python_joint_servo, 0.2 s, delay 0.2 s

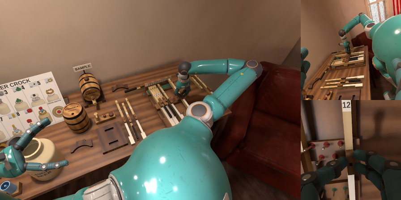R joints 108 122 -86 136 -87 79 -36, 336 -425 86, 4 -14 -99, -27 -96 12, 7, tips 0 -13 145, 12 12 146, -12 12 146. L joints 53 53 52 118 -33 95 -119, 279 273 393, -8 -99 -7, -93 10 -35, 126, tips 0 75 145, 12 -74 147, -12 -74 147. Torso joints 386. Base. Camera -116 203 893, 51 -42 -75, -64 -77 0
right.servo_j([1.877, 2.125, -1.505, 2.371, -1.515, 1.386, -0.626])
right.gripper.move(0.007)
right.move_thumb(0.000, -0.013, 0.145)
right.move_index(0.012, 0.012, 0.146)
right.move_middle(-0.012, 0.012, 0.146)
left.servo_j([0.926, 0.920, 0.906, 2.055, -0.581, 1.667, -2.084])
left.gripper.move(0.126)
left.move_thumb(0.000, 0.075, 0.145)
left.move_index(0.012, -0.074, 0.147)
left.move_middle(-0.012, -0.074, 0.147)
torso.move(0.386)
base.move(0.000, 0.000, 0.000)

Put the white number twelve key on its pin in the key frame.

right.servo_j([1.877, 2.126, -1.505, 2.372, -1.516, 1.385, -0.626])
right.gripper.move(0.010)
right.move_thumb(0.000, -0.015, 0.145)
right.move_index(0.012, 0.014, 0.147)
right.move_middle(-0.012, 0.014, 0.146)
